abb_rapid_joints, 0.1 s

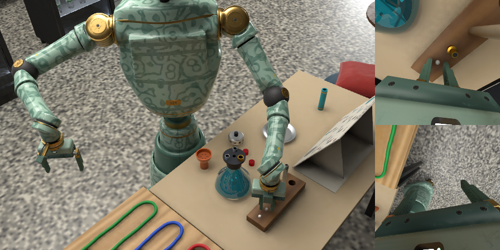R joints 51 68 -59 105 104 -101 64, 415 -390 213, 0 0 -100, 0 -100 0, 110. L joints 41 30 -43 62 74 -95 -147, 506 323 53, -1 1 -100, 22 97 1, 28. Torso joints 388. Base. Camera 1341 94 1213, -75 -3 -67, 1 100 -6
T_ROB_R: MoveAbsJ [50.7,68.2,-58.8,104.7,103.9,-100.9,64.3], vmax, fine, tool0;
T_ROB_R: g_MoveTo 110.0;
T_ROB_L: MoveAbsJ [41.3,30.2,-42.8,61.8,73.9,-95.4,-147.5], vmax, fine, tool0;
T_ROB_L: g_MoveTo 27.6;
Set_torso [387.6];
Set_base [0.0,0.0,0.0];

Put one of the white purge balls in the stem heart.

T_ROB_L: MoveAbsJ [41.1,29.3,-43.1,59.6,72.4,-92.8,-149.3], vmax, fine, tool0;
Set_base [0.0,0.2,0.0];
